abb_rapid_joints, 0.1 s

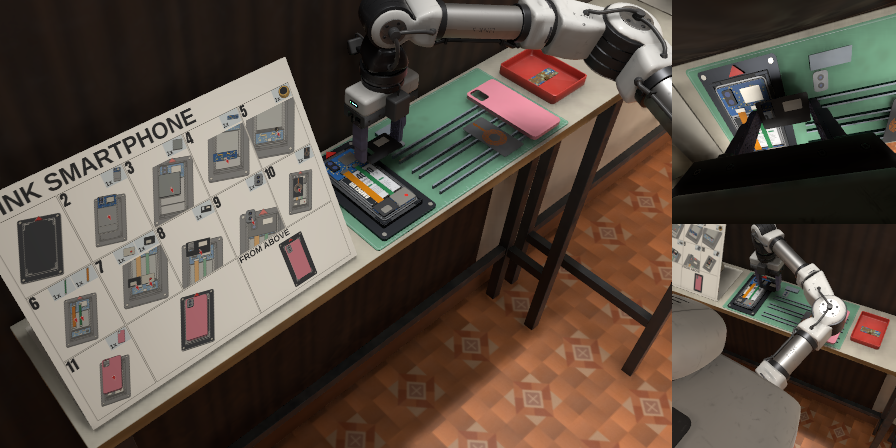R joints 20 100 -81 86 -80 100 -118, 750 227 46, -1 0 -100, 9 -100 0, 67. Torso joints 556. Base. Camera 95 782 783, 55 -40 -74, -58 -81 1
MoveAbsJ [19.8,100.3,-81.2,85.9,-80.0,99.6,-117.6], vmax, fine, tool0;
g_MoveTo 67.5;
Set_torso [556.3];
Set_base [0.0,0.0,0.0];

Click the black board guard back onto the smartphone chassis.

MoveAbsJ [13.0,100.6,-82.6,78.7,-81.1,99.1,-118.3], vmax, fine, tool0;
g_MoveTo 62.5;
Set_base [0.0,0.1,0.0];
